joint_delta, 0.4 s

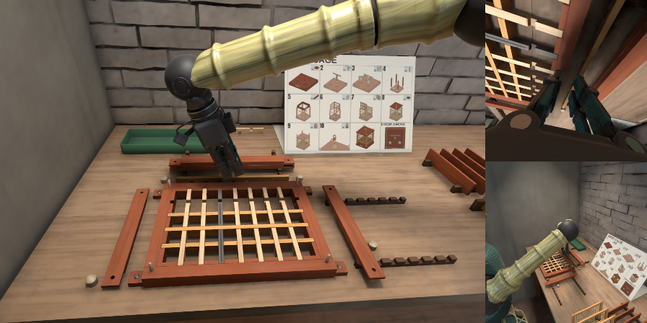R joints 123 9 60 92 -62 -90 -14, 708 54 71, -5 -38 -93, 99 -13 0, 22. Torso joints 409. Camera 190 153 450, 80 -20 -57, -21 -98 4

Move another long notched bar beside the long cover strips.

R537508524624532527599500
